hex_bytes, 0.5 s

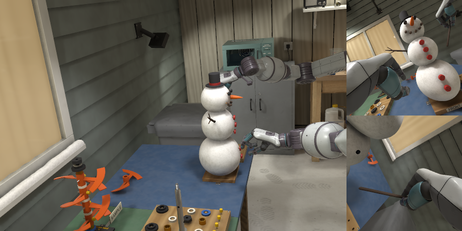R 191 567 2000, -32 83 45, -95 -30 -11, 0, tips 21 48 153, 24 70 154, 9 56 78. L 275 723 1561, -61 72 33, 71 68 -17, 12, tips 22 -35 153, 23 -81 155, 9 -54 93. Base. Camera 914, -3 32 95, 99 10 0

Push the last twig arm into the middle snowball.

7397695C6ABA99DB14FFF800800800800800800800800800800800800800800800E66800800800800800800800800800800800800
